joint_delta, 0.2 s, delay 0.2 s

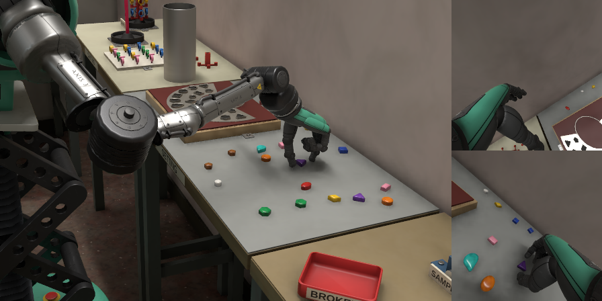R joints 38 55 -32 99 46 -60 24, 576 -308 15, 2 1 -100, 100 8 3, 20, tips 15 22 124, 15 71 125, 6 44 74, -10 40 66, -22 39 60. L joints 103 29 -56 86 60 -103 45, 586 119 371, 0 0 -100, -100 0 0, 96, tips 15 12 123, 21 -106 124, 4 -106 125, -13 -107 122, -28 -104 102. Torso joints 217. Base. Camera -35 -1288 563, 37 83 -42, 92 -39 3

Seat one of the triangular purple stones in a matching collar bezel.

R497500499503496501503494t500505500i500497500m500500500r500500499l500500500 L501499500498500500499500 B500500500
